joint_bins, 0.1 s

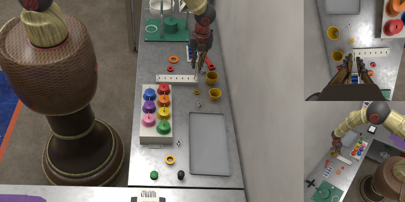R joints 1 34 32 77 5 36 86, 661 8 133, 0 5 -100, -100 1 0, 13. Torso joints 358. Camera 474 -974 1093, -1 62 -78, 100 1 0

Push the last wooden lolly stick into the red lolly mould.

128 131 129 126 128 126 128 25 128
